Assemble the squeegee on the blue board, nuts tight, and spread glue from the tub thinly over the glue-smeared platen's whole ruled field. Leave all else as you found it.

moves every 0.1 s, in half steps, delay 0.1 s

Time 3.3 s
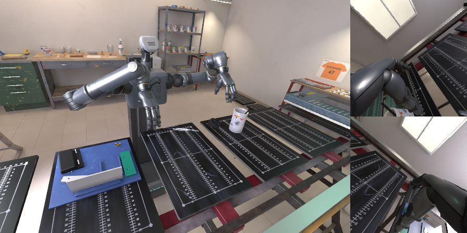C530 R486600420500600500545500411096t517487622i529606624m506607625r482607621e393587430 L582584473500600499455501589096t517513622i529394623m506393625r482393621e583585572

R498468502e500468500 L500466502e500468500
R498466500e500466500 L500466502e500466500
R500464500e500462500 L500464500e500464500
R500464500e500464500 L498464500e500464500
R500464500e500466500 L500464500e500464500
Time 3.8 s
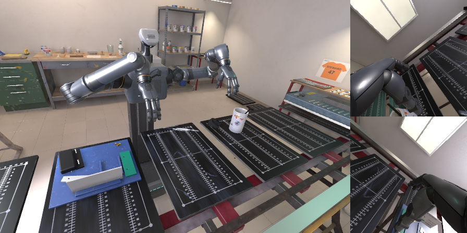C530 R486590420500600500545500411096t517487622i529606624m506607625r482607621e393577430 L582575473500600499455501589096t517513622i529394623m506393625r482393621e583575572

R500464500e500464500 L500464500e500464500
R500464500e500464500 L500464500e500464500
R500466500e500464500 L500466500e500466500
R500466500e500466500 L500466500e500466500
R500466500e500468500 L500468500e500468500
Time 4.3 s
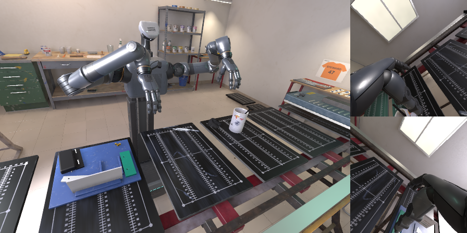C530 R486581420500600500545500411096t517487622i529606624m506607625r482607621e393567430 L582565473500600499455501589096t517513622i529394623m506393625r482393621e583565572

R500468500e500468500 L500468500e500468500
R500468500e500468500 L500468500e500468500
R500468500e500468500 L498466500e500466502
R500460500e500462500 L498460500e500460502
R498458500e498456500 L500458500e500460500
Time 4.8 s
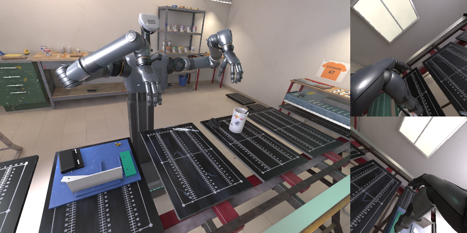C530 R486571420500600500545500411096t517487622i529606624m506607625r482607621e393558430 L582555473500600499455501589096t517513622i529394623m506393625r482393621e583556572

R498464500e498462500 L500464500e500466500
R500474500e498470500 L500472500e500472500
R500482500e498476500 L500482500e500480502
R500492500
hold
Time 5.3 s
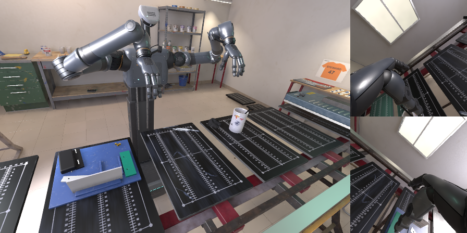C530 R486565420500600500545500411096t517487622i529606623m506607625r482607621e393550430 L582549473500600499455501589096t517513622i529394623m506393625r482393621e583549572

hold
hold
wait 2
B501500495
B502500486
B503500475
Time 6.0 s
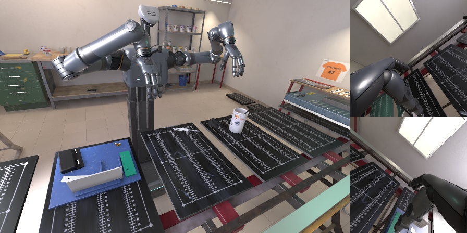C530 R485565419500600500545500411096t517487622i529606623m506607625r482607621e391551430 L582549472500600499455501589096t517513622i529394623m506393625r482393621e584549570

L498498496 B504500464
R496500497 B505500455
L496498497 B506500446
B507500439
R498498500 B508499433
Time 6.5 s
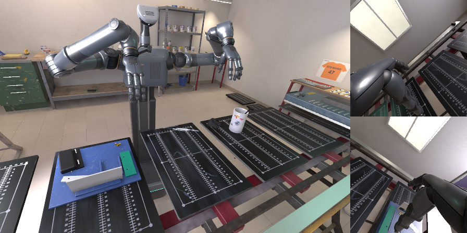C530 R466565413500600500530500405096t517487622i529606623m506607625r482607621e373551441 L570549450500600499470501595096t517513622i529394623m506393625r482393621e587549544

B508499428
R498500500 L498500498 B509499425
B509499422
B509499420
B509499420
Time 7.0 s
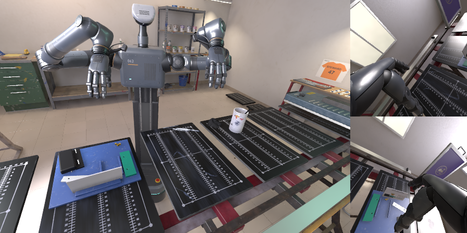C530 R431565411500600500502500400096t517487622i529606623m506607625r482607621e349551464 L541549417500600499498501600096t517513622i529394623m506393625r482393621e584548502

B509499423
B509499426
B509499430
B508499437
B506499444
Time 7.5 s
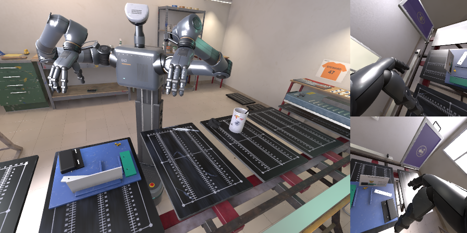C530 R396565419500600500474500404096t517487622i529606623m506607625r482607621e333551492 L503549393499600499526501596096t517513622i529394623m506393625r482393621e569548463

L502500502 B505499452
B505500461
B504500471
L504500500 B502500481
R504500498 B501500490
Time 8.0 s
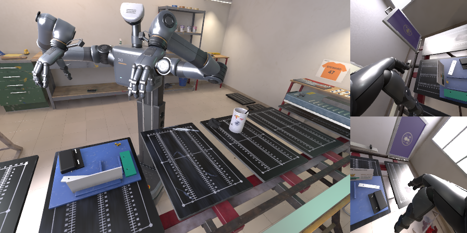C530 R378565427500600500459500409096t517487622i529606624m506607625r482607621e328551507 L480549385500600499541501591096t517513622i529394623m506393625r482393621e558549447

L504498502
L504498502
hold
hold
hold
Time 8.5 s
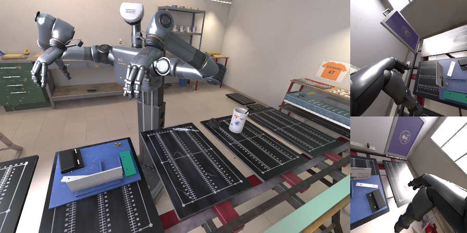C530 R378565428500600500458500409096t517487622i529606623m506607625r482607621e328551507 L480549385499600499542501591096t517513622i529394623m506393625r482393621e558549446

hold
Rr500497501
Rr502477499
Rr505443481
Rr505439456
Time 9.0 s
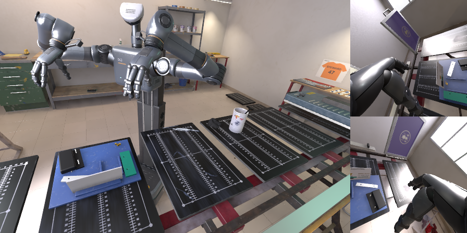C530 R378565428500600500458500409096t517487622i529606624m506607625r483593622e328551507 L479549385499600499542501591096t517513622i529394623m506393625r482393621e558549446

Rr503459450
hold
hold
Rr500500494
hold
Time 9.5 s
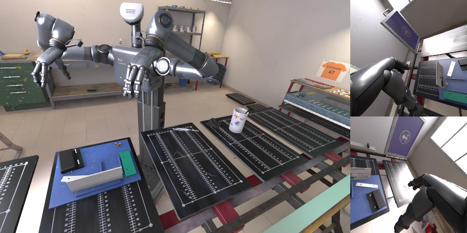C530 R378565428500600500458500409096t517487622i529606623m506607625r487540570e328551507 L479549385499600499542501591096t517513622i529394623m506393625r482393621e558549446

R502502500500500498500
R508508499499500494500
R516514500501498488500e499506506
R524520499500498480500e495506511
R530524500501500472500e496508515
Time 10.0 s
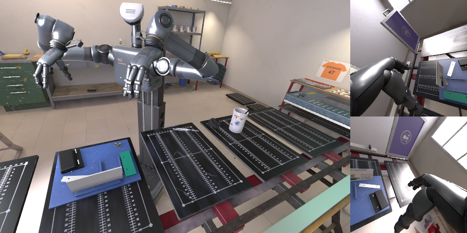C530 R381567427507600500459503409096t517487622i529606623m506607625r487540567e328552508 L479549385499600499542501591096t517513622i529394623m506393625r482393621e558549446

R538526501502500466500e496514515
R547528504501502460500e496520517
R553528506502504451500e496520521
R557524505505508443500e495522525
R559516507508514437500e493522529
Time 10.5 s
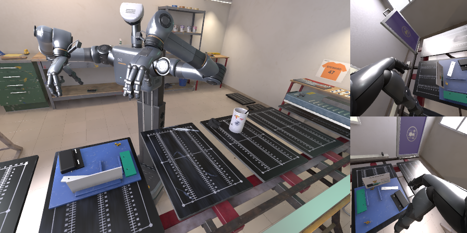C530 R394574428544590502461521410096t517487622i529606623m506607625r487540567e326557513 L479549385499600499542501591096t517513622i529394623m506393625r482393621e558549446

R559508507512518430500e495526529
R557496503515524422500e496526533
R550482494516530415500e496522535
R540468481520536411500e499524526
R530448466521542405500e502530518
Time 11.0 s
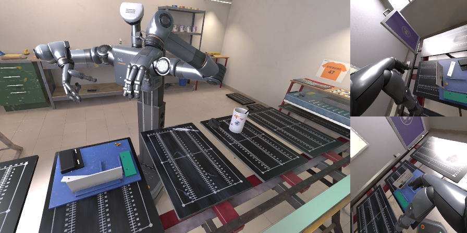C530 R411571428592539494471558424096t517487622i529606623m506607625r487540567e325563521 L479549385499600499542501591096t517513622i529394623m506393625r482393621e558549446

R518432451522544401500e505534505
R507418441524544396500e507536493
R494408432525544390500e512538478
R478408432529540386500e515538472
R460420434530534382500e517538470
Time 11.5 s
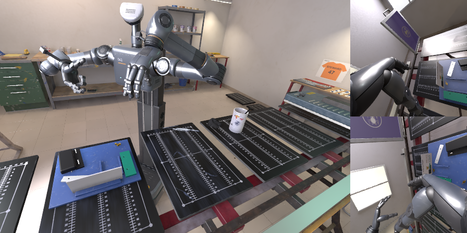C530 R413547412577455455517582446096t517487622i529606623m506607625r487540567e328572518 L479549385499600499542501591096t517513622i529394623m506393625r482393621e558549446

R446436438532532377500e518536468
R435456441531528375500e522540467
R427476446529524374500e526540465
R426498453527522376500e528538464
R431510460523520376500e530536462
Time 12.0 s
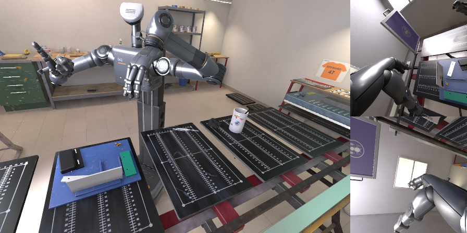C530 R393534394486435426581536453096t517487622i529606623m506607625r487540567e334583509 L479549385499600499542501591096t517513622i529394623m506393625r482393621e558549446

R440516469516520379500e533532458
R449520478510520384500e539530455
R460524485505520389500e543528455
R471530489501522393500e545524452
R481536496500522399500e545522454
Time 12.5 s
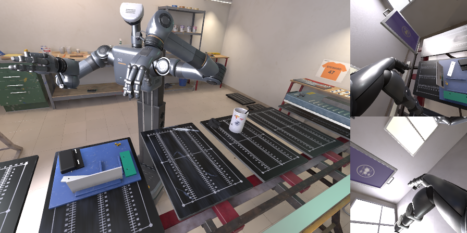C530 R376542387430497429564454439096t517487622i529606623m506607625r487540567e344590497 L479549385499600499542501591096t517513622i529394623m506393625r482393621e558549446

R490546499501524405500e545520458
R494560501503526409500e546518462
R498578500508528412500e547518468
R500598500514532416500e547520472
R502614502520534419500e546522478
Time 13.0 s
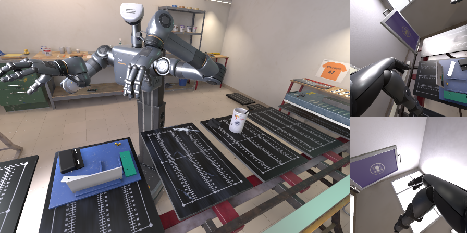C530 R374562387441561448492431428096t517487622i529606623m506607625r487540567e356596489 L479549385499600499542501591096t517513622i529394623m506393625r482393621e558549446

R507620505523536427500e542522483
R512620513526538434500e541520487
R518612518528536444500e537518491
R521598522527532454500e534516494
R521584524524528463500e528514497
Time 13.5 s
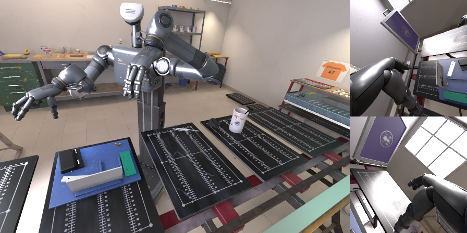C530 R378596391480596481434472430096t517487622i529606623m506607625r487540567e367602486 L479549385499600499542501591096t517513622i529394623m506393625r482393621e558549446

R521564524521524471500e522510497
R517548520518518480500e518506496
R512534515512512486500e514506498
R507518509507508491500e508502499
R504506503
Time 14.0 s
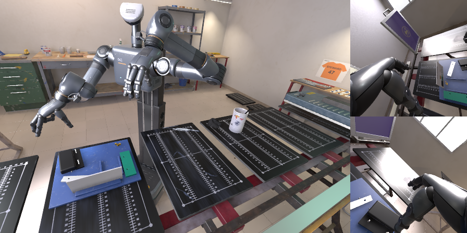C530 R383610397499600499419499441096t517487622i529606623m506607625r487540567e371604486 L479549385499600499542501591096t517513622i529394623m506393625r482393621e558549446

hold
hold
R498516500t500502501i500498501m500498500
R498536500t500507502i499493501m500492500
R498556500t500511502i499489501m500488500
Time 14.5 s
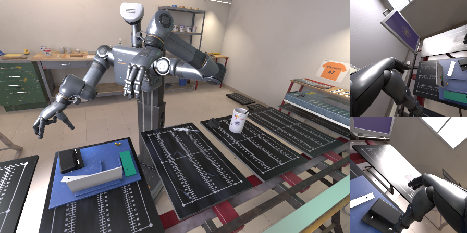C530 R384614398500600500419500442096t517489623i529603624m506605625r487540567e371605487 L479549385499600499542501591096t517513622i529394623m506393625r482393621e558549446

R498572500i499494500m500488500
R500582500i500495500m500495500
R500584500t500503500i500497500m500497500
R500582502m500498500e499516522
R500572502t500516501i499491501m500490500r500500498
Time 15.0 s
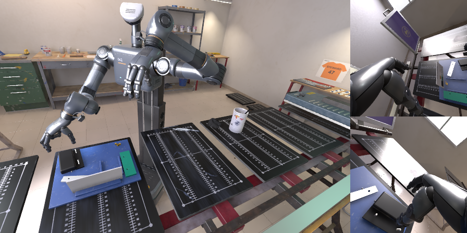C530 R384636398500600500419500442077t517499624i528594625m506593625r487540567e372611494 L479549385499600499542501591096t517513622i529394623m506393625r482393621e558549446

R498554500500500500500t500501500i500499500m500499500r500500499
R498536500t500512500i500494500m500495499r500501498
R500518500t500493499i500504500m500505500r500500501
Ri500503500
R500500500
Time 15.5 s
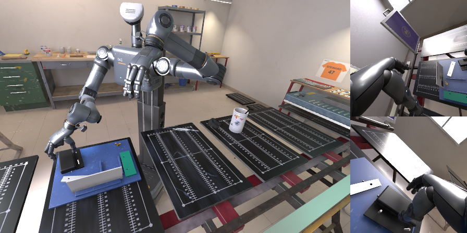C530 R383645398500600500419500442071t517504624i528592625m506591625r487540566e372612496 L479549385499600499542501591096t517513622i529394623m506393625r482393621e558549446

hold
R500502502
R498516500500502502500
R494532499498504502500
R496538498
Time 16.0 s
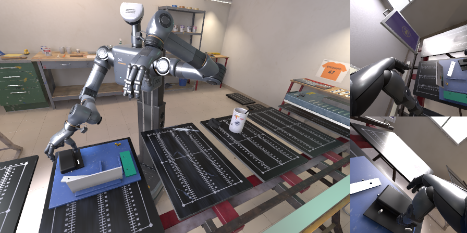C530 R383649397499600500418499443076t517500624i528593625m506593625r487540567e373613496 L479549385499600499542501591096t517513622i529394623m506393625r482393621e558549446

R498534500
R500530502
R500528502
R500516500
hold
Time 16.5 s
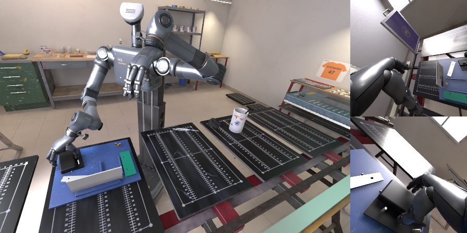C530 R383655397499600499418499443076t517500624i528593625m506593625r487540567e374614498 L479549385499600499542501591096t517513622i529394623m506393625r482393621e558549446

R498506500500500502500
Rt500502500i500499500m500497500
Rt500505500i500497500m500495500
R500506502i500497500
Ri500497500m500495500
Rt500506500i500496500m500495500
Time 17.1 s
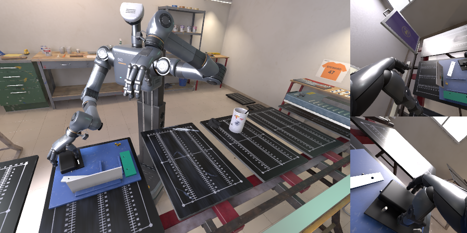C530 R383655397499600499418499443071t516501623i527590625m506588625r487540567e374614498 L480549385499600499542501591096t517513622i529394623m506393625r482393621e558549446

Rm500495500
Rt501506500i500496500m500495500
Rt501507501i500496500m500495500
Rt501507501m500500499
Ri500496500m500501500
Ri500496500
Ri500501500
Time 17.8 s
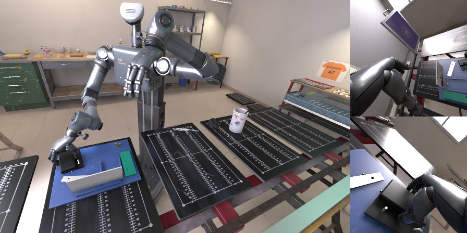C530 R383655397499600499418499443064t516504624i527584625m506584625r487540567e374614498 L480549385499600499542501591096t517513622i529394623m506393625r482393621e558549446

Ri500501500
hold
Rt500501500
Rt501508500i500496499m500496499r500500499
Rt501516500i499493500m500492499r500500497
Rt501522499i499490499m500490498
R496504500r500500497
R498492500t501521498i499489499m500489498r500500497
R498476500r500500497
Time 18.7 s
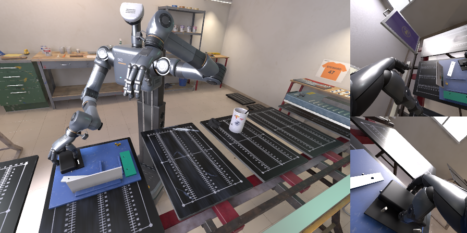C530 R383655397499600500418500443057t516508624i527581625m506581624r487540563e374614497 L479549385499600499542501591096t517513622i529394623m506393625r482393621e558549446

R498462500t502521498m500489498r500500497e489492493
R500462502r500500497
R500476502
R500490500r500501497
hold
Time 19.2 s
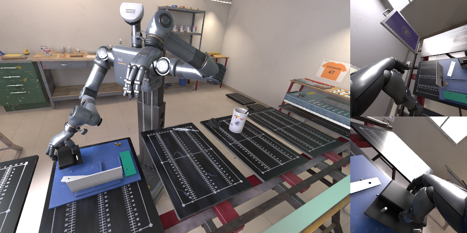C530 R382648398499600499418498443056t516508624i527581625m506581624r487540559e372613497 L479549385499600499542501591096t517513622i529394623m506393625r482393621e558549446

hold
R502490500500496500500r500501499
R506482501500490500500
R510486501500480498500
R514496502500470498500r500501499
